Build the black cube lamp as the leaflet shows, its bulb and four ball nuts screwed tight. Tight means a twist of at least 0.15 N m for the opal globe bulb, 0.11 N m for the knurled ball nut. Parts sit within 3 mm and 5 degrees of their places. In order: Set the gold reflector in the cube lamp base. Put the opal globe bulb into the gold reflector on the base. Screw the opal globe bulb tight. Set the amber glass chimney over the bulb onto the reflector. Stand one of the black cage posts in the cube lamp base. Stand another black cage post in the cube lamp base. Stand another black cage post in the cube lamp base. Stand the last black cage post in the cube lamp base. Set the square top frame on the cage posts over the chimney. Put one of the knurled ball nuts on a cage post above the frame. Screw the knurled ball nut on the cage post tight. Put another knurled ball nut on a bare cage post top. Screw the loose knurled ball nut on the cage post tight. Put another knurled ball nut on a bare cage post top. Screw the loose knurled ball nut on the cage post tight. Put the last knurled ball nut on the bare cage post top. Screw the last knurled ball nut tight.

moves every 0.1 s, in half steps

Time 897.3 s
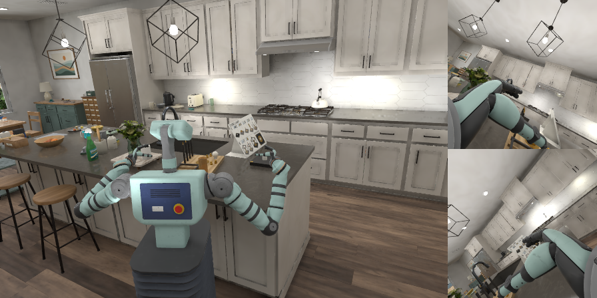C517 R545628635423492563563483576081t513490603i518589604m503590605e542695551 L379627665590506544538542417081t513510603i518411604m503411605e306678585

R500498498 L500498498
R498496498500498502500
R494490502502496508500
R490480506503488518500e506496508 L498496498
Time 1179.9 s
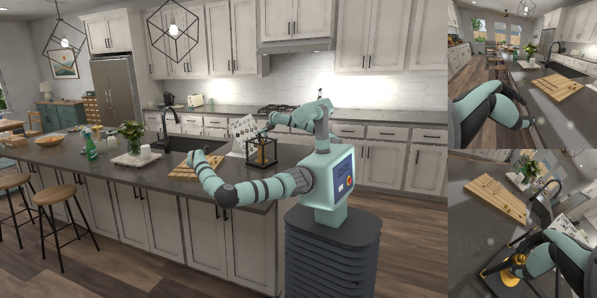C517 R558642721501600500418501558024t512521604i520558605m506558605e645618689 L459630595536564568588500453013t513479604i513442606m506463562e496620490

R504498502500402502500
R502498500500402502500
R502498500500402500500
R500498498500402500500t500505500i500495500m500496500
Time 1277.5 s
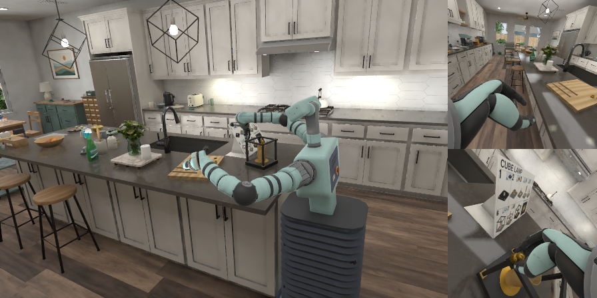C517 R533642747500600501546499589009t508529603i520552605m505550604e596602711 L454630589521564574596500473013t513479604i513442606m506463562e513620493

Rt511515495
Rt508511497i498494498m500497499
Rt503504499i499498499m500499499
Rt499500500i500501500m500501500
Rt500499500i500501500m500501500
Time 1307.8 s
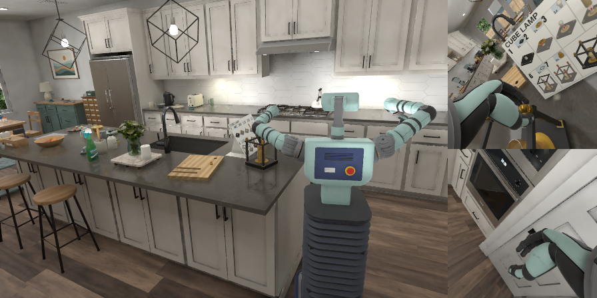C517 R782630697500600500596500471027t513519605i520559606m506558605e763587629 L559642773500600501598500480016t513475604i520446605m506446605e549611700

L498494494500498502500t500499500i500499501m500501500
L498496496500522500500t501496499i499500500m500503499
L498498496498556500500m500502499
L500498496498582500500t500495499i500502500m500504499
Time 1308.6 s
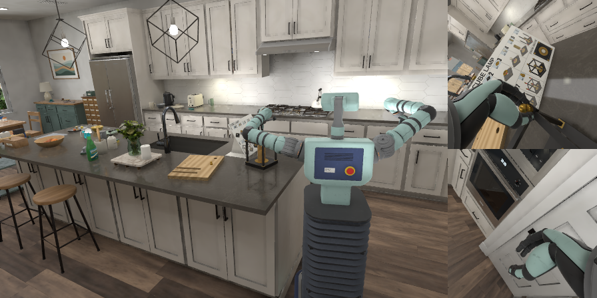C517 R782630697500600500596500471027t513519605i520559606m506558605e763587629 L559642772499600499535499406013t514473604i520447605m506448605e533616688

L500496498500598498500t499491497i500504499m499506498
L498496498502596498500t499490497
L498496498500596498500m500506497
L498496498500596498500
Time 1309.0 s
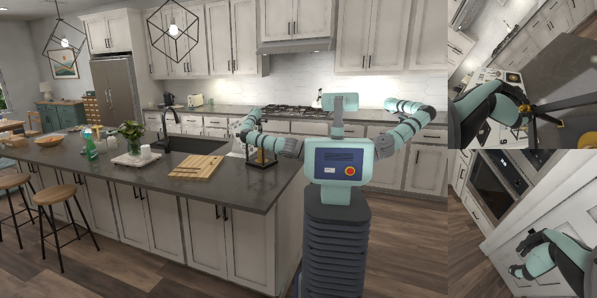C517 R782630697500600500596500471027t513519605i520559606m506558605e763587629 L559642772499600499464499407013t514473604i520448605m505448605e529619684

L500496498500596498500m500507497
L500496498500592498500t499492498i499502499m500505498
L502496498502564498500t500497500i500501500m500502500
L504496496502530500500t500501500i500499500m500499500
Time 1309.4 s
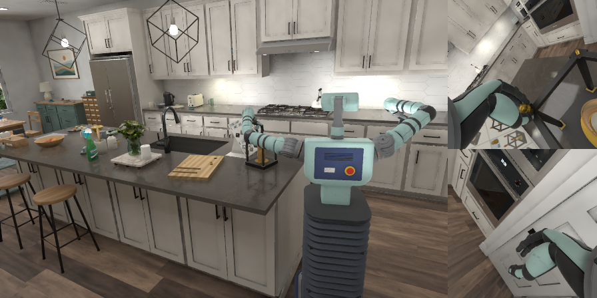C517 R782630697500600500596499471027t513519605i520559606m506558605e763587629 L559642773501600501420501440014t514474605i520447605m505448606e535623692

L502496496500500502500t500501500i500498500m500499500
L500496496498476502500t500502500i500498500m500498500
L500496496498444500500t500502500i500497500m500497500
L500496496500418500500t500503500m500497500
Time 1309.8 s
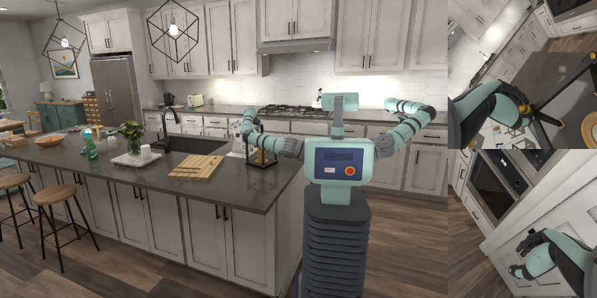C517 R782630697500600500596500471027t513519605i520559606m506558605e764587629 L559642773500600499440499420019t514476604i520445605m505445605e533622689

L500498496502406500500i500498500m500497500
L500498496502404500500t499502500i500498500
L502496498502406500500
L502496498500404498500t499501500
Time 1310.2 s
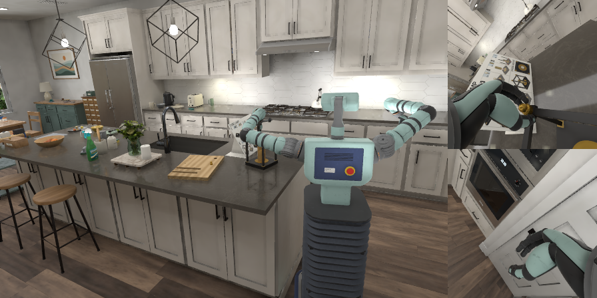C517 R782630697500600500596500471027t513519605i520559606m506558605e763587629 L559642772500600499508500400023t513478604i520443605m505442606e529617684

L502496498500404498500
L502496498500404500500t500501500
L500496498500404502500
L500496498500404502500t500497500i500501501m500503500
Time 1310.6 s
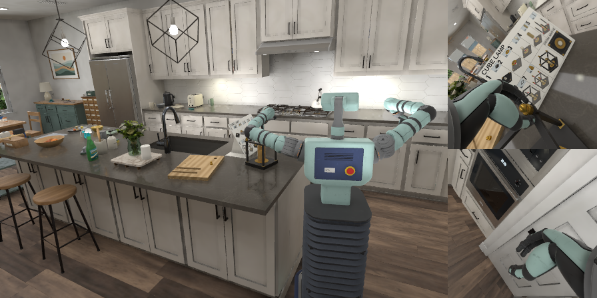C517 R782630697500600500596499471027t513519605i520559606m506558605e763587629 L559642773501600500572499431024t513479604i520442605m505442606e536615692

L502496498500404502500t500495500i500503501m500506500
L502496498500408502500t500495500i500504500
L502494498500436502500t500499499i500502499m500501499e559474533
L502494496498472502500t500494499i499504499m500503499
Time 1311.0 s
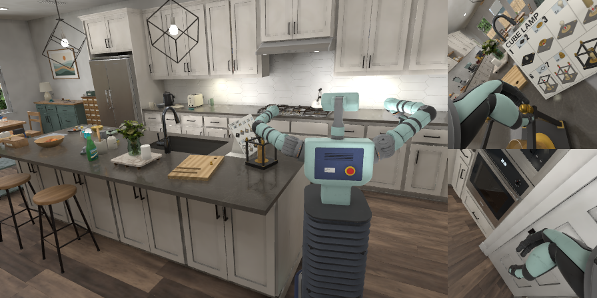C517 R782630697500600500596500471027t513519605i520559606m506558605e763587629 L559642773500600501598500480016t513475604i520446605m505447605e549610700

L500496494498500500500t501490497i499505499m500505498
L498498496500522500500t501492498i499504499m500505498
L498498496500554500500
L498498496500582500500i500504499
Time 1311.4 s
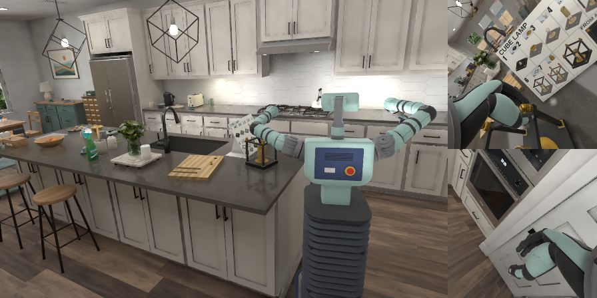C517 R782630697500600500596500471027t513519605i520559606m506558605e764587629 L559642773500600500589500454013t514473604i519447605m505448605e545611698

L498498496500594498500t499493498
L498496498500598498500t499492498i500505499m500504499
L500496498500598500500t499490497i499506498
L500498498500596500500m500505498
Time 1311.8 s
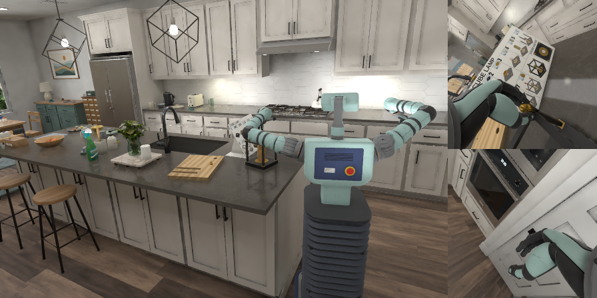C517 R782630697500600500596500471027t513519605i520559606m506558605e764587629 L559642773499600500535500407013t513473604i520447605m506448605e533615688

L500498498500598498500
L498496498500598498500t500489497
L498496498500596498500
L498496498500596498500
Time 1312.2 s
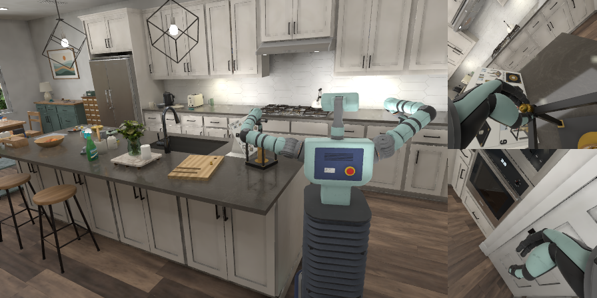C517 R782630697500600500596500471027t513519605i520559606m506558605e763587629 L559642772499600499464499407012t513473604i520447605m506448605e529618684

L500496498500596498500
L502498498500592498500t500492498i499504499m499504499
L502496498502564500500t500497500i500501500m500501500
L502496498502532500500t500501500i500499500m500499500
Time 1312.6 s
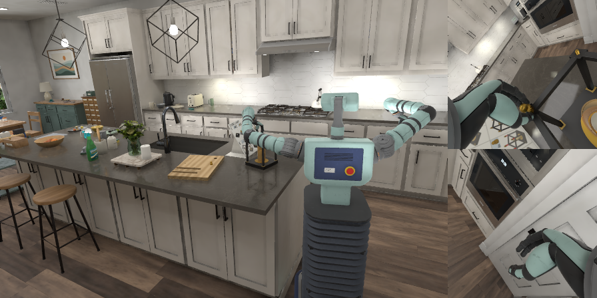C517 R782630697500600500596499471027t513519605i520559606m506558605e763587629 L559642773500600501420500440014t513474605i520447605m505448605e535622692

Lt500501500i500499500
Lt500502500i500498500m500498500
Lt500502500i500497500m500497500
Lt500503500i500497500m500496500
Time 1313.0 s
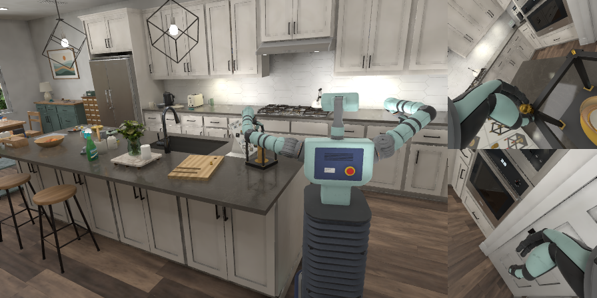C517 R782630697500600500596500471027t513519605i520559606m506558605e764587629 L559642773500600500419500442019t513476605i520444605m505445605e536622693

Li500499500m500496500
R500498498 Lt500502500i500499500
L500498496500490500500t500502500
L500496496500474500500
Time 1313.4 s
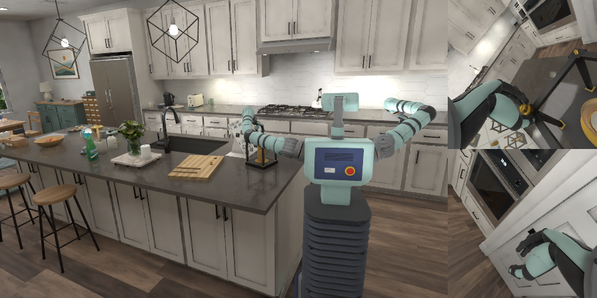C517 R782630697500600500596500471027t513519605i520559606m506558605e763587629 L559642773500600500422500437023t513479605i520443605m505442605e536622692

L500496496500444500500i500499500
L500496496500418500500
L500496494500408500500
L502496496500406500500
